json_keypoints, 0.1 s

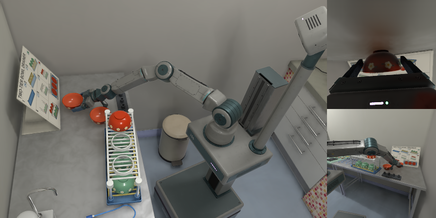R 628 -599 836, 72 -44 -54, 52 85 0, 110. Base. Camera 845 584 2047, -40 -56 -72, -87 47 11
{"arm": {"points": [542.0, -545.7, 900.2, 594.3, -654.0, 835.8, 662.4, -543.3, 836.0]}, "base": [0.0, 0.0, 0.000]}

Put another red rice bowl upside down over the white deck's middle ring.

{"arm": {"points": [552.2, -552.1, 893.8, 604.4, -660.6, 829.6, 672.6, -550.0, 829.7]}, "base": [0.2, 0.0, 0.000]}
